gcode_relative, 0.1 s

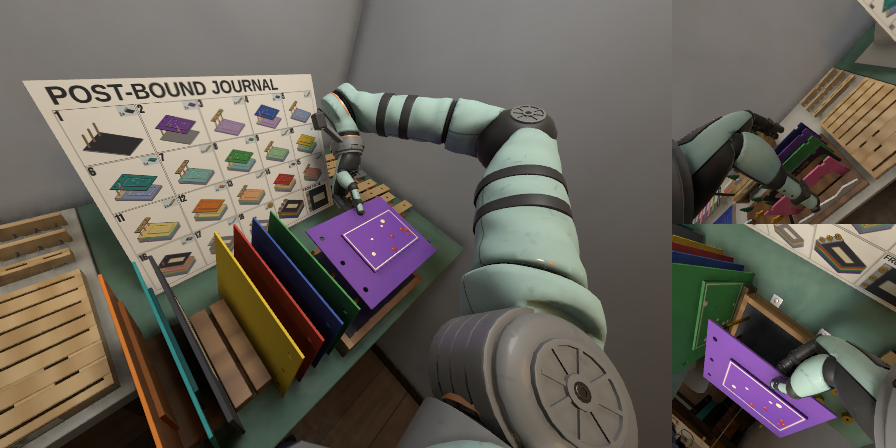R 391 -362 134, -95 28 -10, 13 7 -99, 0, tips 13 35 104, 18 45 105, 3 45 105. L 431 270 233, -1 0 -100, -100 0 1, 81, tips 13 10 103, 18 -89 104, 3 -90 105. Base. Head -44 32. Camera 222 -63 413, 41 -59 -69, -66 -72 22

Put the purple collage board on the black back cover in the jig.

T1 G91 G1 X-1.0 Y3.1 Z-1.4
